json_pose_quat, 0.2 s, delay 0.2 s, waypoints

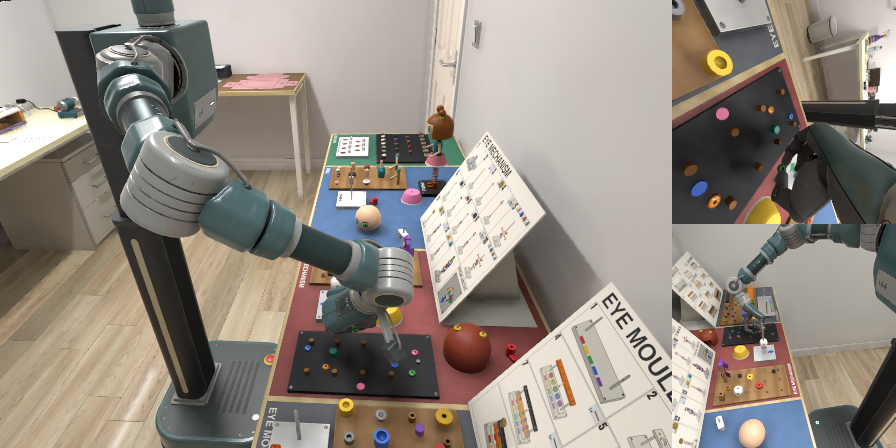R 445 -296 33, 21 55 -81, -96 -4 -28, 2, tips 18 33 107, 19 57 108, 6 44 67, -10 41 60, -21 40 54. Base. Camera 473 -872 615, -8 85 -52, 100 8 -4
{"arm": {"position": [0.445, -0.296, 0.033], "rotation": [0.289, -0.712, 0.631, 0.107], "gripper": 0.002, "thumb": [0.018, 0.033, 0.107], "index": [0.019, 0.057, 0.108], "middle": [0.006, 0.044, 0.067], "ring": [-0.010, 0.041, 0.060], "little": [-0.021, 0.040, 0.054]}, "base": [0.000, 0.000, 0.000]}

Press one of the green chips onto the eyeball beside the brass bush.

{"arm": {"position": [0.431, -0.273, 0.043], "rotation": [0.405, -0.719, 0.543, 0.152], "gripper": 0.000, "thumb": [0.018, 0.035, 0.105], "index": [0.019, 0.054, 0.107], "middle": [0.006, 0.044, 0.068], "little": [-0.020, 0.039, 0.055]}, "base": [0.000, 0.000, -0.001]}
